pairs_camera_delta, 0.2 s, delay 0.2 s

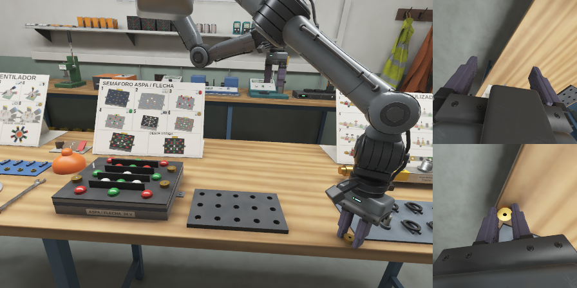R 303 208 530, -3 92 38, -54 -34 77, 25. L 249 -273 1030, -4 92 38, 30 37 -88, 94. Base. Camera 399, 4 -92 -38

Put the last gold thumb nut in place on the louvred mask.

R: position x=-2 y=-4 z=-1 rotation rx=+0.4 ry=-0.2 rz=+0.3 grip=-25 | L: position x=+0 y=+0 z=+0 | base forward=+0 left=+0 turn_left=+0.0
